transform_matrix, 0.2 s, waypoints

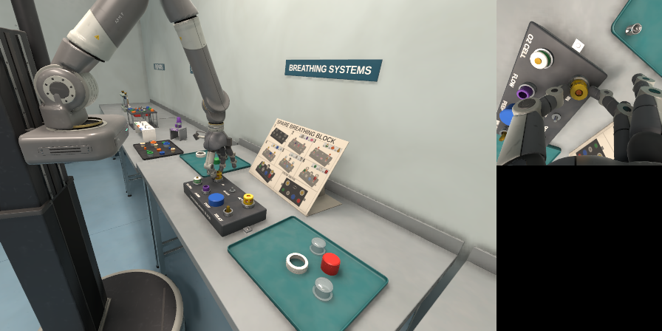R 483 82 88, 1 2 -100, 64 77 3, 32, tips 0 -29 176, 30 101 174, 0 26 178, -30 95 176. Base. Camera 355 -786 487, 26 88 -39, 96 -27 4
matrix: -0.771 0.636 0.014 0.483 0.637 0.771 0.021 0.082 0.002 0.025 -1.000 0.088; gripper: 0.032; thumb: 0.000 -0.029 0.176; index: 0.030 0.101 0.174; middle: 0.000 0.026 0.178; ring: -0.030 0.095 0.176
base: 0.000 0.000 0.000

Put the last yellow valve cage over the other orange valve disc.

matrix: -0.771 0.636 0.022 0.483 0.637 0.771 0.030 0.083 0.002 0.037 -0.999 0.101; gripper: 0.039; thumb: 0.000 -0.033 0.176; index: 0.030 0.104 0.172; middle: 0.000 0.030 0.178; ring: -0.030 0.099 0.174
